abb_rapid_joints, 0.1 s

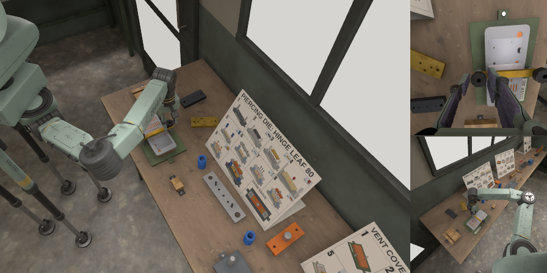R joints 31 107 -84 115 -72 88 133, 607 209 896, 0 0 -100, -75 -66 0, 37. Torso joints 617. Base. Camera 906 -502 1892, -12 56 -82, 97 24 3
MoveAbsJ [30.9,107.3,-84.5,114.9,-72.1,87.7,133.5], vmax, fine, tool0;
g_MoveTo 37.1;
Set_torso [617.4];
Set_base [0.0,0.0,0.0];

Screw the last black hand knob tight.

MoveAbsJ [30.4,104.7,-82.9,114.7,-73.8,90.2,107.1], vmax, fine, tool0;
Set_base [-0.1,0.0,0.0];
